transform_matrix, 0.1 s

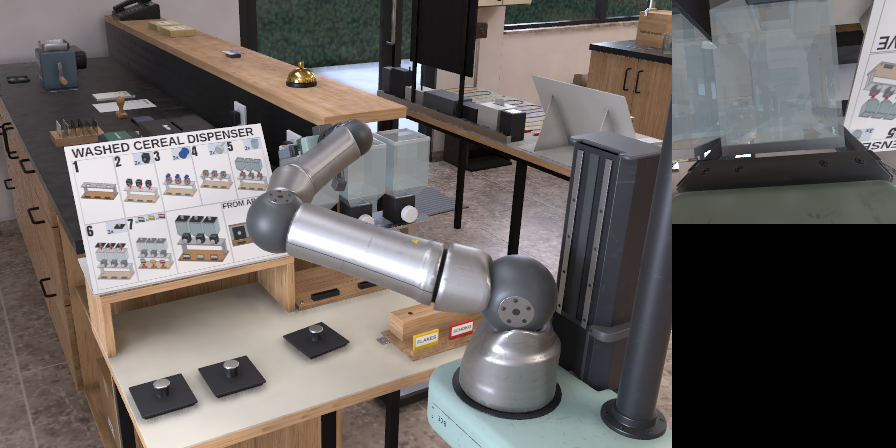R 32 -719 343, 2 -93 -35, 100 2 0, 108. Base. Camera 719 710 809, -44 -82 -38, -88 47 0
matrix: -0.004 1.000 0.018 0.032 0.355 0.018 -0.935 -0.719 -0.935 0.003 -0.355 0.343; gripper: 0.108
base: 0.000 0.000 0.000

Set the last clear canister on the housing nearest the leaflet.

matrix: -0.005 1.000 0.017 0.032 0.362 0.018 -0.932 -0.719 -0.932 0.001 -0.362 0.342; gripper: 0.110
